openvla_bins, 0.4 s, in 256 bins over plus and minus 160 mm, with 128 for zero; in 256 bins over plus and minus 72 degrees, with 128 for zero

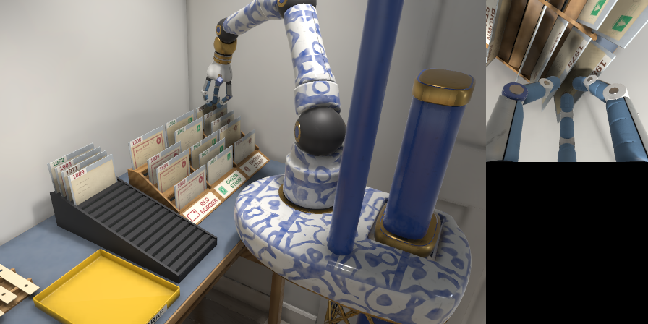R -98 -207 1408, -20 82 54, -86 -41 31, 19, tips 0 -18 147, 15 9 147, -15 8 146. Base. Camera 704, 3 -88 -47

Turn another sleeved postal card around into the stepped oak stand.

105 123 63 129 95 106 34 128 128 128 128 128 128 128 128 128 128 128 128
